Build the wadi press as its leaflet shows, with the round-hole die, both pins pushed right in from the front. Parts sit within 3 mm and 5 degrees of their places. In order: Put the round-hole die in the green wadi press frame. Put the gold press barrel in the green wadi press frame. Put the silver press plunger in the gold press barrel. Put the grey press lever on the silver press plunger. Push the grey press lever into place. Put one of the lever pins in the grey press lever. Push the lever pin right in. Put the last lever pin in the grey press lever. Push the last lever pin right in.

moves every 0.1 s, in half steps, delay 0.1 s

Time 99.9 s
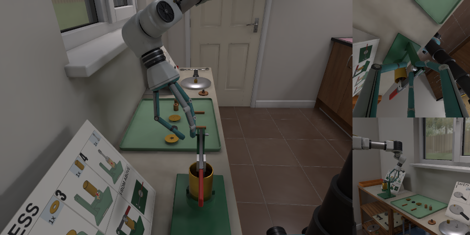C530 R507584378539588473591460502027t500480699i518510699m483510699e543488456

R493508519
R507506517
R515504511
R515502502
hold
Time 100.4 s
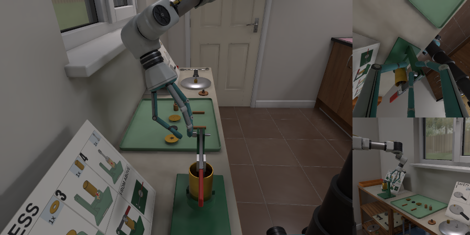C530 R506585381539588473591460502027t500480699i518510699m482510699e543490457

R509498498
hold
Rm500503501
Rm500504501
Rm500505501
Rm500506501
R501496499
R493490498m500507501
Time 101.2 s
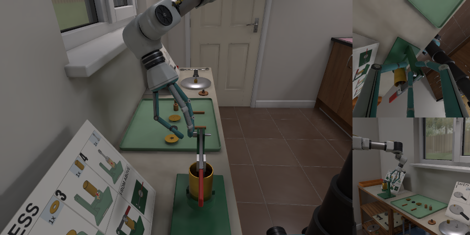C530 R507585381539588472591460501027t500480699i518510699m482507699e544489458

R483480502503500503500
R475474523509504510500m500506501
R473472551519508521500m500501500e512458532
R482482585528512531500m500497499e530444564
R495492612533516540500m500496499e545446583
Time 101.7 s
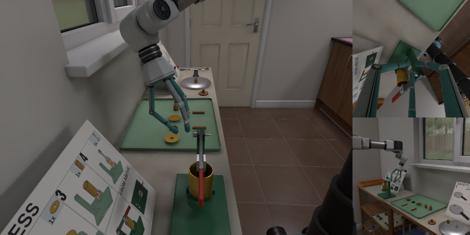C530 R502582385534591476593464498029t500480699i518510699m482514700e544486460

R507504628534518544500e560460597
R514512633533518546500e570472596
R518520634531518544500e573486593
R521526634530518543500
R521524634529518544500
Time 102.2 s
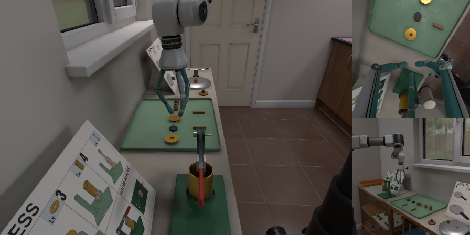C530 R501585414502600497598498481028t500480699i518510699m482511699e557477479

R522530633526516544500
R522532633524516545500e596548578
R522534633524516545500e601560571
R522534633524516545500e605566564
R521534634523514547500e610562557
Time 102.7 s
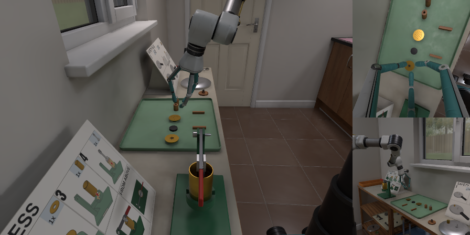C530 R503591445471594518590533471028t500480699i518510699m482511699e576484496

R519538636523514547500
R519540636521512548500
R518542634521512548500
R518546634518512548500e571538520
R515548634518510548500e552540510
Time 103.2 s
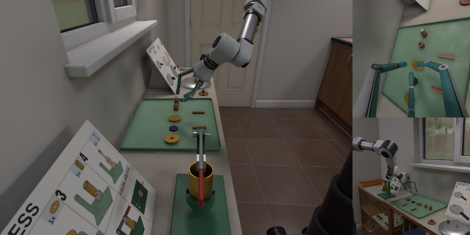C530 R505599476445575537569565470028t500480699i518510699m482511699e596495506

R511552632517508549500e531540502
R504554625516506548500
R498554612515506543500
R491544583510504529500
R488530553
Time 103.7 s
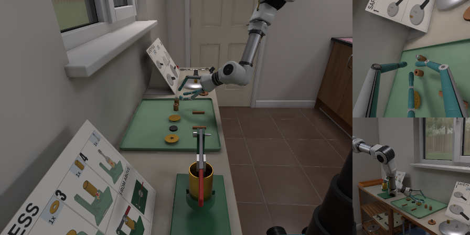C530 R505609506427547549540588476028t500480699i518510699m482511699e602504506

R491514526502500506500
R495506510
hold
hold
hold
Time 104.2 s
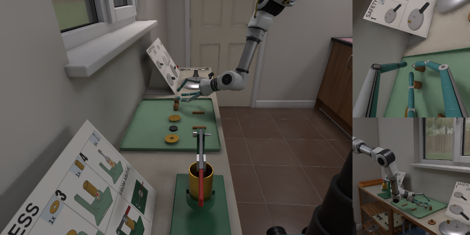C530 R503613513424541550534591478028t500480699i518510699m482511699e600508504

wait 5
R496500501499500501500
R488506505
R481514509
R481516509
R484516509
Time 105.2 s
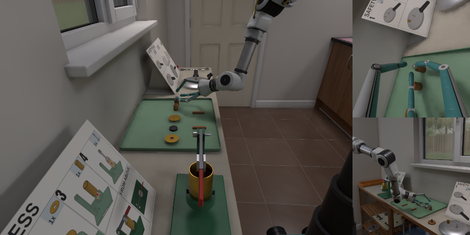C530 R501615514424541550534591477028t500480699i518510699m482511699e599509503

R488510508
R493506504
R497502500
hold
hold
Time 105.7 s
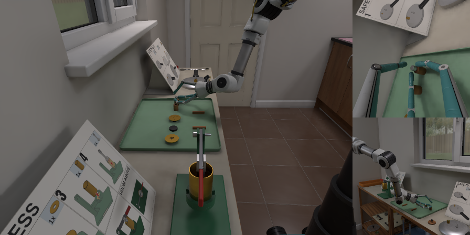C530 R498618516424541550534591477028t500480699i518510699m482511699e597512502

Rt500502500i498499500m502499500
Rt500504500i496498500m507496500
Rt500504500m508495500
R501496499t500504500i496498500m504497500
Rt500504500i496498500m503498500
Rt500504500i500501500m500501500
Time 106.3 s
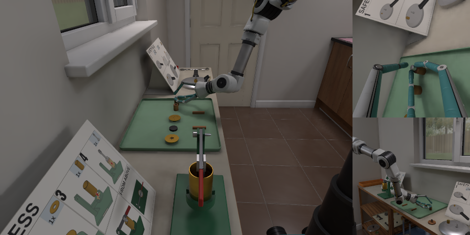C530 R498618516424541550534591477018t500484699i515508700m488507700e597512502

Rt500501500i497498499m504498499
Rt500504498i492495497m509495497
Rt500504498i491495496m510495496
Rt500505498i490495496m510495496
Ri490497497
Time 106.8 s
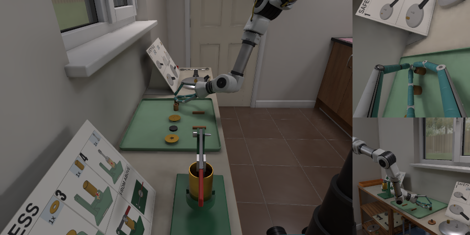C530 R498618516424541550534591477011t500490698i513505699m489504699e597512502

hold
hold
hold
R501484499
R501472499
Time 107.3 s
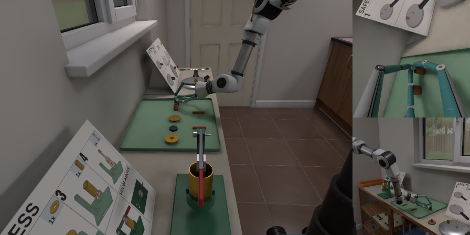C530 R498618516424541550534591477009t500491697i513505699m489503699e597512502

R501454499
R503446497m510498497e515466516
R501446499
R502456496
R501472499
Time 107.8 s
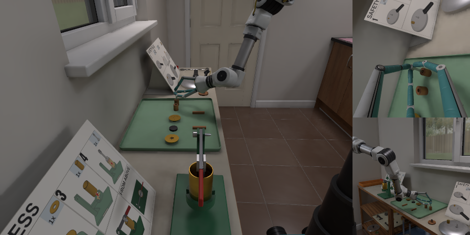C530 R498610516424541550534591477009t500491697i513505699m489503699e600506505

R502482496
R501490499
Rt500501500
hold
hold
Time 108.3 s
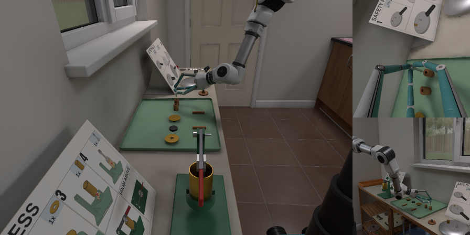C530 R498606516424541550534591477009t500491697i513505699m489503699e601504506

R502482490499500499500
R498466477498498494500
R493446447491494481500
R488436414486488469500
R483434384481484461500
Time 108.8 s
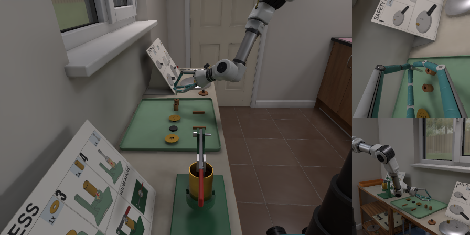C530 R497601511426547548540588475010t500491698i513505699m489503699e604499508

R481440367480482459500
R480450357478482460500
R480456357480482462500e461474492
R481462356480482462500e443478484
R481466356480482462500m510499497e433476479
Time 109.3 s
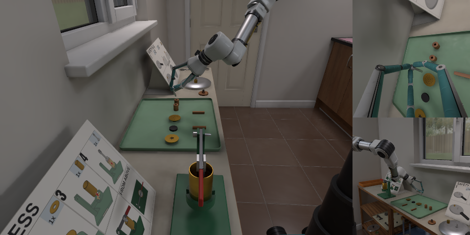C530 R494592485437571531564570470010t500491698i513505699m489503699e602494508

R483468355480482462500e424478472
R483470355479482465500e418476466
R483472355479480465500m510498497e412472458
R483476355479480465500
R483478355478480466500
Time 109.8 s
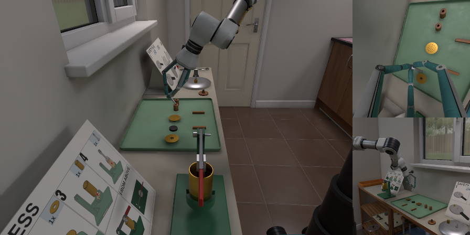C530 R491587453456589511584546472009t500491698i513505699m490504699e585488502

R484478353478482466500
R486480355476482467500
R487482353476482467500
R487484353475480469500i489497497
R489486355475480469500e421498415
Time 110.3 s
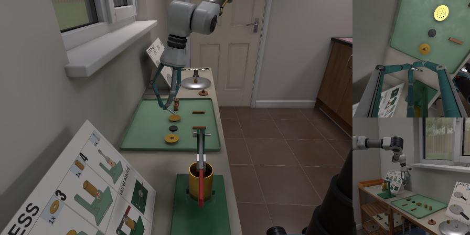C530 R488584420479597491596519479009t500491698i513505699m490504699e565484488

R490488354475480469500e424504412
R492490352473480470500e429514405
R497494353473480470500e436530401
R497492353471480470500e442538396
R504496354471480470500e448548391
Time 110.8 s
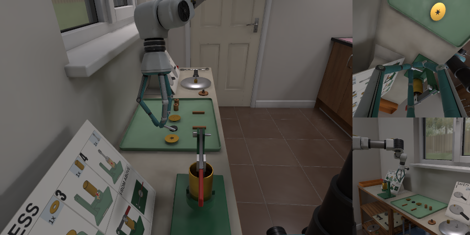C530 R487582384507595469599491495009t500491698i513505699m490504699e546487463

R510502355471482470500i489498497e456554387
R523502364472482474500e465550397
R534506379474486477500
R542508417482490486500
R542506454
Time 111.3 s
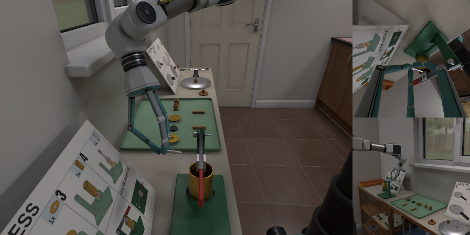C530 R491582356529584455596473511009t500491698i513505699m490504699e539496445

R531504483
R520500495
hold
hold
hold
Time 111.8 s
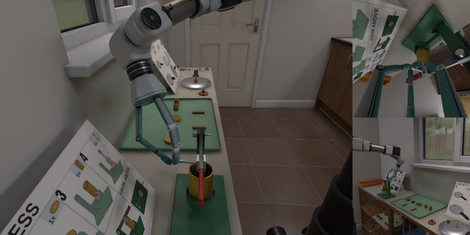C530 R497583350533581452595470514009t500491698i513505699m490504699e540498444

hold
hold
R504500499
hold
Rm509498497
Ri489498496
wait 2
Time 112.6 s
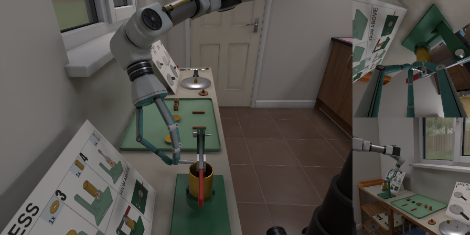C530 R497583350533581452595470514009t500491698i513505699m489504699e540498445

R504498499500500494500
R507496499500500492500
R513496496500500492500
R517496495
R521498497
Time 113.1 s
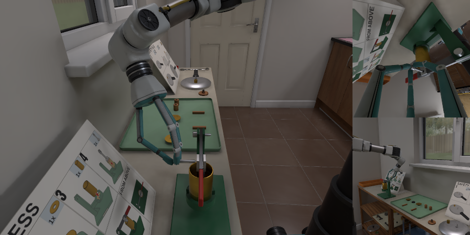C530 R498583350536580452593467514009t500491698i513505699m489503699e539499443

R526498499
R530498497e503494516
R533496495
R529496496
R523498496
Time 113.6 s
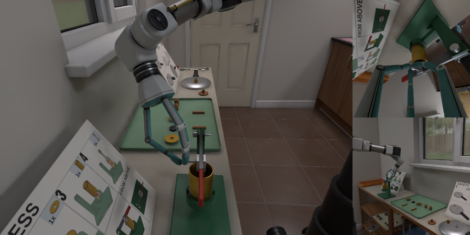C530 R503583350536580452593466514009t500491698i513505699m489503699e540498447

R516498497
hold
hold
hold
Ri492498498m507499499
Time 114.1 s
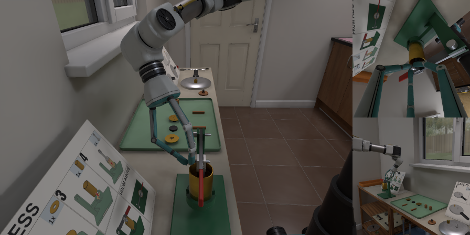C530 R506583350536580452593466514009t500491698i513505699m489503699e541498448

Ri497499499m502500499
R503498497t500499500i501500500m499500500
Rt500498500i501501500m499501500
Rt500497500i501501500m499501500
Rt500497500i502502500m498501500
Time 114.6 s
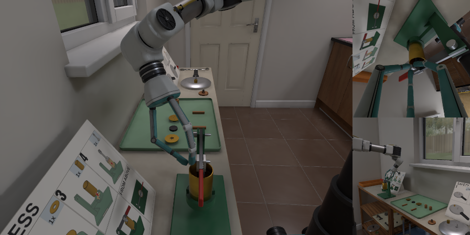C530 R506583350536580452593466514013t500490698i515505699m488504699e541498448

Rt500494501i504503500m495504500
Rt500493501i504504500m495504500
Rt500494501i501503500m496504500
Rt500496501
R500498500
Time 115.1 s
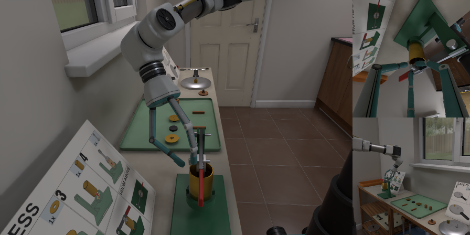C530 R506583350536580452593466514026t500482699i518510699m482509699e541498448

R489498499m500501500
R477498499
R474494489
R477492480
R491492475
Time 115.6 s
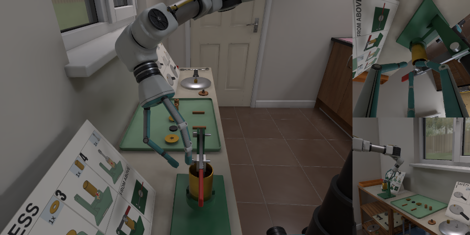C530 R503583349536580452593466514027t500480699i518510699m482510699e540499446

R504494480
R513494488
R516496494
hold
hold
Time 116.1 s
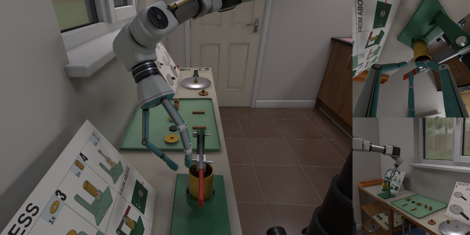C530 R503582346536580452593466514027t500480699i518510699m482510699e540499444

R504498496
Ri500502500
Ri500502501
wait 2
R496490498i500503500
R484482501t500497500i502504500m498502500e494490487
R470462503t500491500i508507500m493504500e492478485
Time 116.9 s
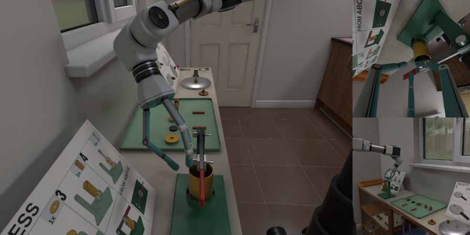C530 R503582346536580452593466514027t500480699i518510700m482510699e540499444

R461442508m493504500e490472482
R458416513i505502500e491462490
R462396520i501499500e493452498
R469390522e494446502
R475396523
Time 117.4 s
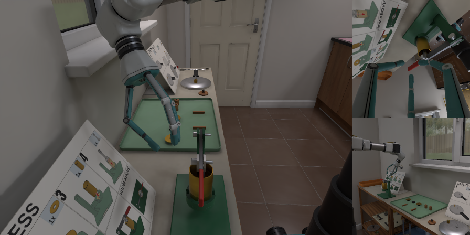C530 R495566349536580452593466514045t500471699i525515700m475514699e538491442

R482418516
R488444511
R494470502
R497484500
hold
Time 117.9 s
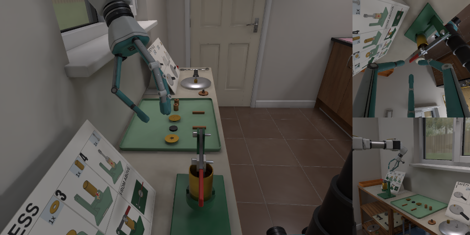C530 R491552352536580452593466514045t500471699i525515700m475514699e538484443

hold
hold
hold
hold
hold
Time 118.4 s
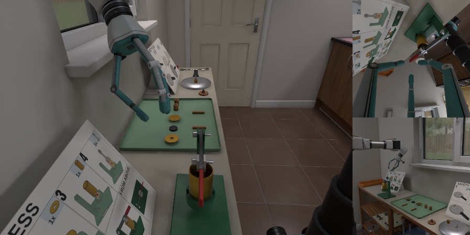C530 R491552352536580452593466514045t500471699i525515700m475514699e537484443

hold
hold
hold
hold
hold
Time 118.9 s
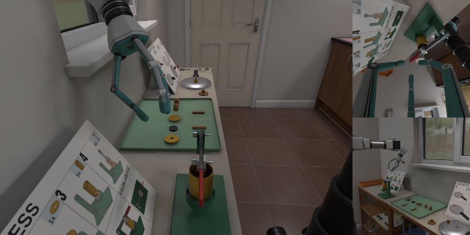C530 R491552352536580452593466514045t500471699i525515700m475514699e537484443

done
